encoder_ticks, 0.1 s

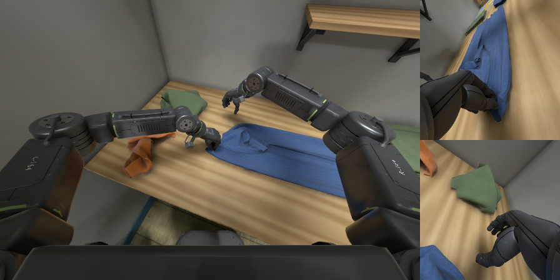R joints 77 32 -75 78 75 -58 4, 636 -93 100, 0 0 -100, 75 66 0, 49, tips 12 9 104, 18 70 105, 3 70 106, -11 70 102, -23 73 92. L joints 79 31 -97 100 86 -43 -13, 472 -11 21, 0 0 -100, -18 98 0, 0, tips 12 -33 106, 18 -45 106, 3 -45 106, -11 -39 103, -24 -40 92. Torso joints 657. Base. Head 0 52. Camera 130 0 519, 61 0 -79, 0 -100 0
2920,2412,1190,2937,2903,1391,2088,49,12,9,104,18,70,105,3,70,106,-11,70,102,-23,73,92,2942,2406,947,3187,3027,1559,1896,0,12,-33,106,18,-45,106,3,-45,106,-11,-39,103,-24,-40,92,657,0,0,2048,2048,2640

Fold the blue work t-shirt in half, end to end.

2893,2486,1205,2987,2935,1397,2029,49,12,8,104,18,71,105,3,70,106,-11,71,102,-23,73,92,2942,2406,947,3186,3027,1559,1895,0,20,-80,75,15,-18,91,4,-31,98,-10,-39,103,-24,-40,92,657,0,0,2048,2047,2640
